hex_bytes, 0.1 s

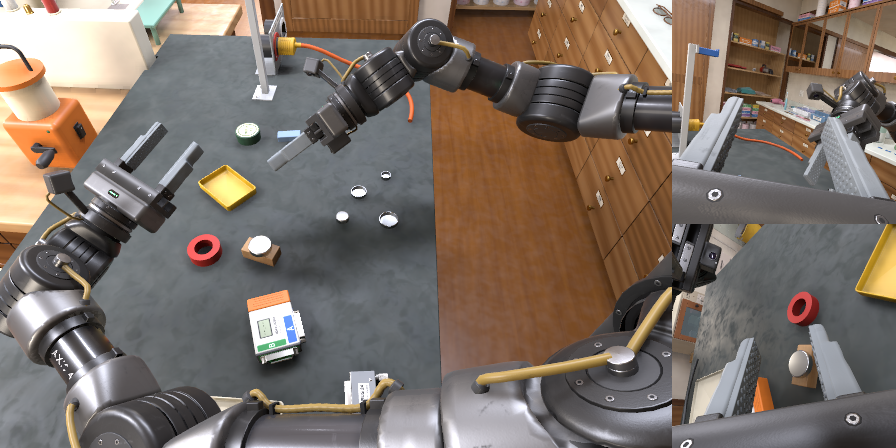R -107 473 527, -82 44 -38, -6 59 81, 40. L -239 393 479, 56 -30 77, 82 5 -57, 63. Camera 616, -2 77 64, 100 3 0

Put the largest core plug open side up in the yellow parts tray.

7C17AB85D7A579E7409C68008008008008008006D6
